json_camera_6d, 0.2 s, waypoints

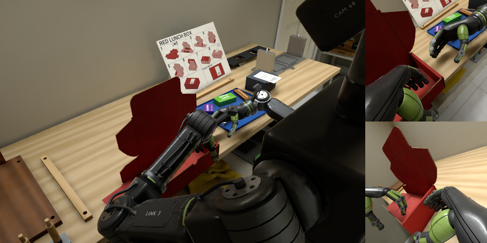R 135 36 986, -39 79 -47, -91 -26 32, 60, tips 15 9 124, 21 84 126, 4 84 125, -13 84 122, -28 87 109. L 88 101 891, 35 75 57, 39 44 -81, 58, tips 15 -10 124, 21 -84 125, 4 -83 125, -13 -84 122, -28 -84 109. Base. Camera 1482, -3 -81 -58
{"right": {"position": [0.135, 0.036, 0.986], "rotation": [-0.130, -0.549, -0.826, -0.911, -0.263, 0.318], "gripper": 0.060, "thumb": [0.015, 0.009, 0.124], "index": [0.021, 0.084, 0.126], "middle": [0.004, 0.084, 0.125], "ring": [-0.013, 0.084, 0.122], "little": [-0.028, 0.087, 0.109]}, "left": {"position": [0.088, 0.101, 0.891], "rotation": [0.854, -0.501, 0.139, 0.388, 0.436, -0.812], "gripper": 0.058, "thumb": [0.015, -0.010, 0.124], "index": [0.021, -0.084, 0.125], "middle": [0.004, -0.083, 0.125], "ring": [-0.013, -0.084, 0.122], "little": [-0.028, -0.084, 0.109]}, "base": [0.000, 0.000, 0.000]}

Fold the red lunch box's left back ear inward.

{"right": {"position": [0.134, 0.036, 0.987], "rotation": [-0.130, -0.550, -0.825, -0.911, -0.262, 0.319], "gripper": 0.060, "thumb": [0.015, 0.009, 0.124], "index": [0.021, 0.084, 0.126], "middle": [0.004, 0.084, 0.125], "ring": [-0.013, 0.084, 0.122], "little": [-0.028, 0.087, 0.109]}, "left": {"position": [0.087, 0.101, 0.892], "rotation": [0.853, -0.503, 0.138, 0.387, 0.433, -0.814], "gripper": 0.060, "thumb": [0.015, -0.009, 0.124], "index": [0.021, -0.084, 0.125], "middle": [0.004, -0.084, 0.125], "ring": [-0.013, -0.085, 0.122], "little": [-0.028, -0.087, 0.109]}, "base": [0.000, 0.000, -0.001]}
